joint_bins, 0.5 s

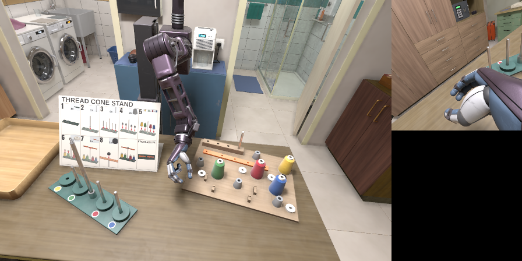R joints 32 114 -97 101 23 -53 -140, 113 -698 987, 46 -69 -55, -86 -49 -11, 22, tips 12 22 105, 19 57 105, 5 57 105, -8 34 55, -18 33 50. Torso joints 702. Base. Camera 101 -1127 1516, 6 79 -61, 100 -2 7

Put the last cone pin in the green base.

128 129 129 130 128 126 128 70 128 128 128 128 128 128 128 128 128 128 128 128 128 128 128 128 78 129 166
